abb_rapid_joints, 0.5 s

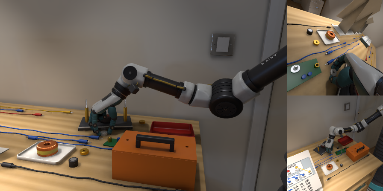R joints 31 35 77 45 -72 -22, 565 -448 835, 0 0 -100, 97 24 0, 21, tips 16 28 124, 24 63 126, 7 64 125, -10 43 56, -22 42 51. Torso joints 322. Base. Camera 454 262 1138, -4 -97 -23, -100 3 3
MoveAbsJ [30.6,34.5,77.1,44.8,-71.9,-21.8], vmax, fine, tool0;
g_MoveTo 20.7;
Set_thumb [15.6,27.8,124.4];
Set_index [24.4,63.2,125.9];
Set_middle [6.7,63.7,125.4];
Set_ring [-9.7,42.6,56.1];
Set_little [-22.0,41.8,50.6];
Set_torso [321.8];
Set_base [0.0,0.0,0.0];

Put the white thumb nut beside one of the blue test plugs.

MoveAbsJ [30.6,34.5,77.0,44.8,-71.8,-21.9], vmax, fine, tool0;
g_MoveTo 32.5;
Set_thumb [15.4,22.5,124.2];
Set_index [24.3,69.3,125.5];
Set_middle [6.7,68.8,125.3];
Set_ring [-9.8,42.8,55.9];
Set_little [-21.7,41.8,50.5];
